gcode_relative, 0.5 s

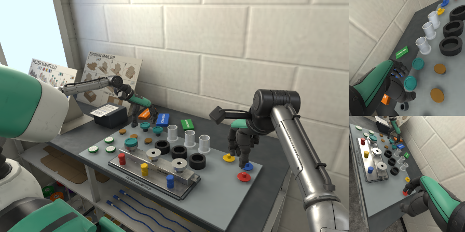R 493 -259 186, 1 0 -100, 75 66 0, 34, tips 15 22 124, 24 71 126, 6 72 125, -10 40 66, -22 39 60. L 674 244 54, 0 0 -100, -78 62 0, 58, tips 15 -10 125, 21 -83 126, 4 -83 126, -12 -83 122, -27 -86 109. Base. Camera -7 -434 564, 71 54 -45, 59 -81 -2

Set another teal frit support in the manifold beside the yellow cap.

T1 G91 G1 X0.0 Y0.0 Z0.0 A0.0 B0.0 C0.0 S33.7
T2 G91 G1 X0.2 Y0.0 Z-9.1
